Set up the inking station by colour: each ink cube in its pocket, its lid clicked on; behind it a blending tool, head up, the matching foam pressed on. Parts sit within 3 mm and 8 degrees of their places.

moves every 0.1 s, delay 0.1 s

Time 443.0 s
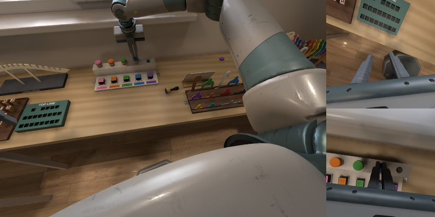C559 R459615408494596529599501517006e543534365 L372596289500600500577500564050e337532211

R502510499
R502508499
R502502499
R502496500e496495499
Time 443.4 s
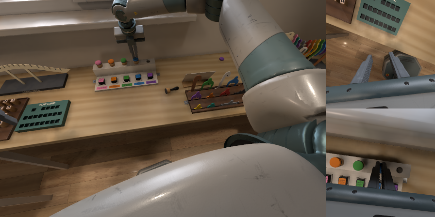C559 R458615409494595529599501517006e543534365 L372596289500600500577500564050e337532212

R502495499e497495499
hold
hold
hold
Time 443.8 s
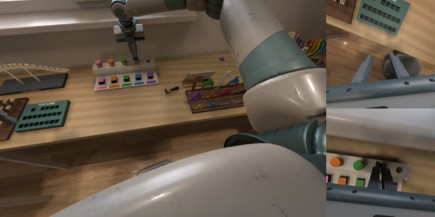C559 R459614408495596528599501517006e543533364 L372596289500600500577500564050e337532211

R501498500
hold
R503495498501501500540
R506488495501502500540
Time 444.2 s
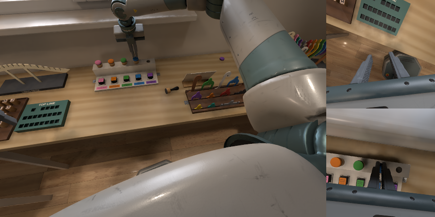C559 R459613408494596529599501517009e543532364 L372596289500600500577500564050e337532211

R514482487503508500526
R524480477505517500500
R536483465508527500500
R545486457510535499500
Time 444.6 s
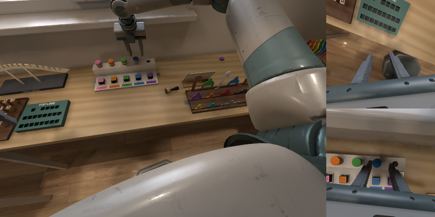C559 R464608403498594533600500506050e546528364 L372596289500600500577500564050e337532211

R552490451511539498500
R555495448511541497500
R555504448510542496500e492488496
R554516449510542494500
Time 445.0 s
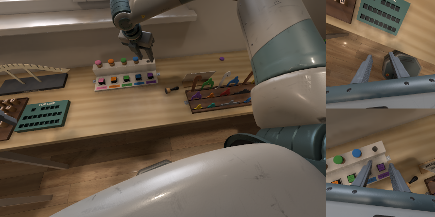C559 R480606388516589542593501463050e551520362 L372596289500600500577500564050e337532212

R551529451509543492500
R547539453508542491500
R542543458507540490500
R534541464505535491500
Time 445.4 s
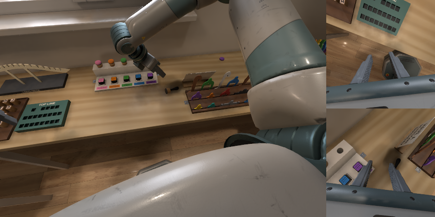C559 R497615372542583537564501423050e545522362 L372596289500600500577500564050e337532212

R526534473503526493500
R518524481502516496500
R511515488
hold
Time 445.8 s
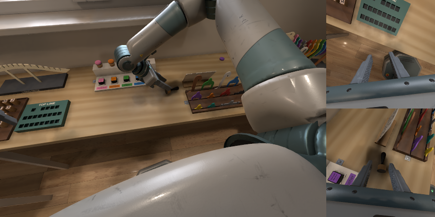C559 R505626363558578526540501408050e539532364 L372596289500600500577500564050e337532212

hold
R501500499
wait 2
R501507499
R500515499
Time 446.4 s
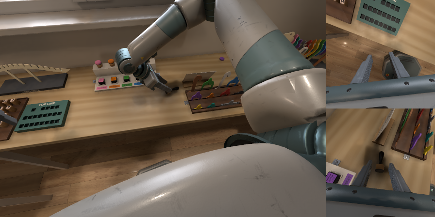C559 R506628362558577525539501408050e538534364 L372596289500600500577500564050e337532212

R500520499e493514501
R501520499e491512500
R501515499500500500500e493510500
R501510499
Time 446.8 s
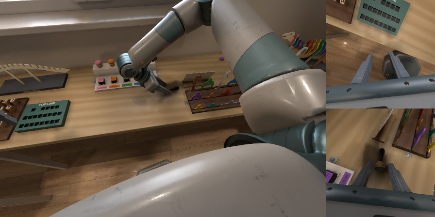C559 R505633362558577525539500408050e537537364 L372596289500600500577500564050e337532212

R501506499
hold
R501501500
R501500500
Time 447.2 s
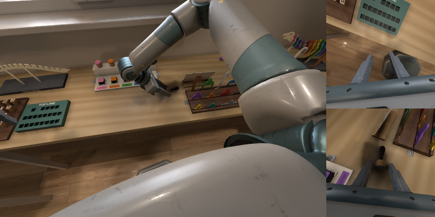C559 R505636362558577525539500408050e536539364 L372596289500600500577500564050e337532212

hold
hold
R501499499500500500476
hold
hold
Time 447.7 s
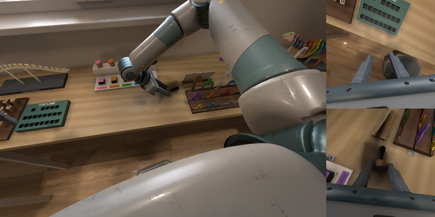C559 R505636362558577525539500408032e536539364 L372596289500600500577500564050e337532212

hold
R501495500
R501487500499501502493
R498477502497504507504
R494469505494508516500
